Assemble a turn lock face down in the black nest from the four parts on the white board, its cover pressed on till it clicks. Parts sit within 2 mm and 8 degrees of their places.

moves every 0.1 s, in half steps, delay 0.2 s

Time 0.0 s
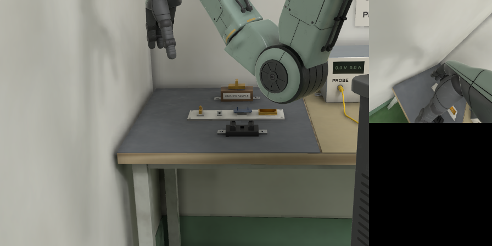C518 R485548547500600500468500595115t519487648i527625649m505626650r484626645e544547473

hold
Rm500498500
Ri497500500m500477498r500488501
Ri495500500m501448482r500451492
Ri493500499m502435455r502430465
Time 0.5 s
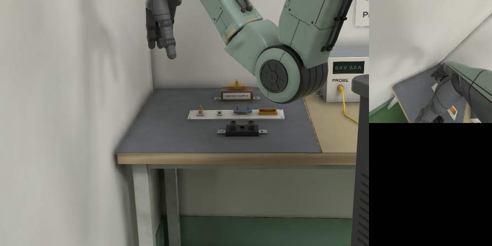C518 R485548548500600500468500595115t519487648i527625649m505624650r484626645e544547473

Rm502452449r503439438
Rm502479463r504471444
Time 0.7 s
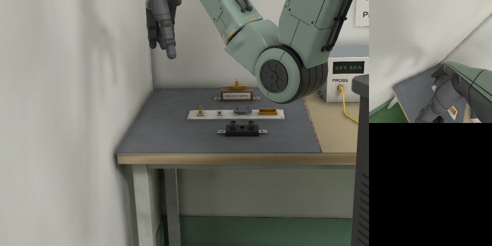C518 R485548548500600500468500595092t519487648i522624649m506574631r483577636e544547473

Rm501495485
Rm501498492
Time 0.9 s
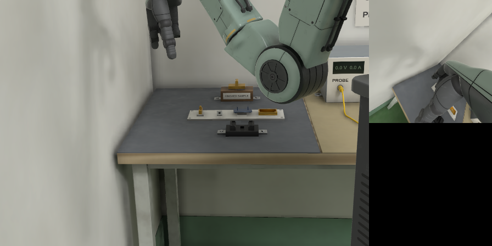C518 R485548547500600500468500595082t519487647i520621650m507555603r487550599e544547473

Ri500501500m500500495
R503504505t500503501i500497500m500500496r500500499
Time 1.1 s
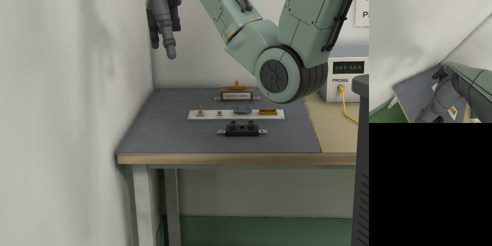C518 R485548547500600500468500595080t520487647i520621650m508553595r487548581e544547473

R505512515500504500500t500507501i500494500
R508520525500506500500t500510501i500491500
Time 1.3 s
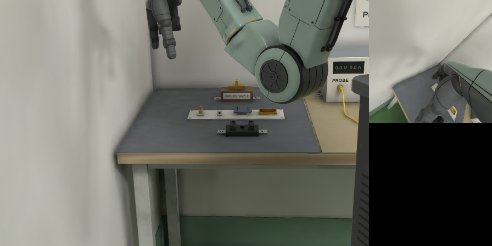C518 R485548548500600500468500595080t520487647i520621650m508552591r487548581e544547473

R511524532500506500500t500511500i500490500
R512528539500506500500t500510500i500490500
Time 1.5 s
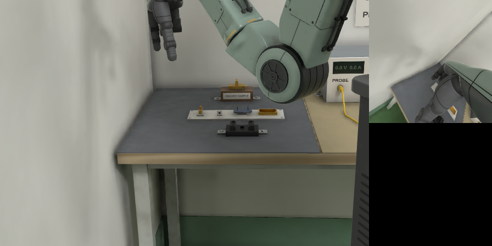C518 R485549550500600500470500595073t520492649i520616650m508552590r487548580e544547474

R514530544500508500500t500511500i500489498
R516534548503510501500t500510500i500489492
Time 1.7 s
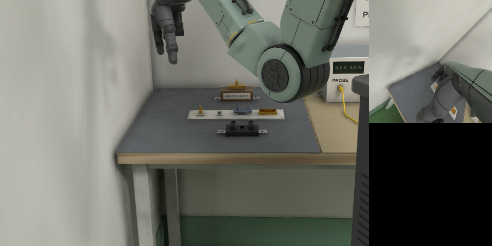C518 R487552554500600500472500596063t520499649i520609650m508552590r487548580e545547474

R515538550503510501500t500510496i501489487
R516540552500510500500t500511488i501491483
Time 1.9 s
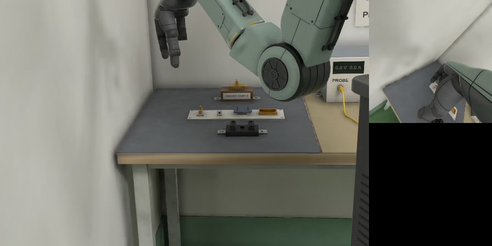C518 R489557560500600500476500597050t520507649i520599647m508552590r487548580e546546476

R517540554500512500500t501510484i502491488
R517538554503512501500t502508484i502491494
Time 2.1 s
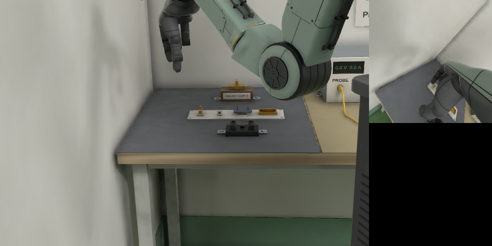C518 R490560565500600500479500598042t520512647i521594640m508552590r487548580e546546477

R516538552503510501500t502508490i501497498
R516540552502510499500i500497500
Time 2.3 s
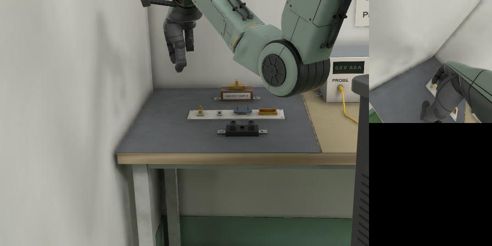C518 R492566572500600499485501599030t521520633i522587631m508552590r487548580e546545480

R516540552502510499500i500497500
R517538554503510501500
